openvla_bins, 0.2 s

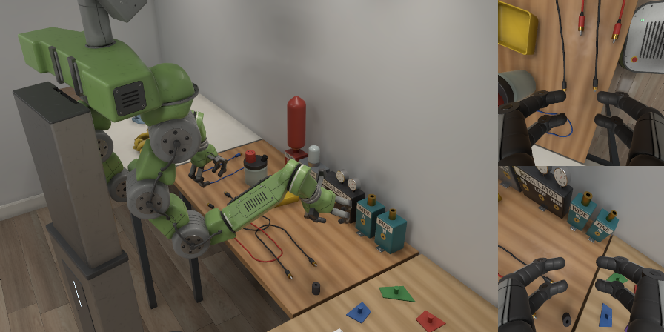R 251 147 1448, 53 47 70, 81 -4 -59, 40, tips 18 -28 131, 18 28 131, -18 28 131, -18 -28 131. L -135 47 1790, 21 76 62, -74 53 -41, 40, tips 18 28 131, 18 -28 131, -18 -28 131, -18 28 131. Base. Camera 1061, -5 -86 -51

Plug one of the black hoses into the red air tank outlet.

129 128 128 127 128 128 81 128 128 128 128 128 128 128 128 128 128 128 128 133 160 130 114 120 144 81 128 128 128 128 128 128 128 128 128 128 128 128 128 128 128
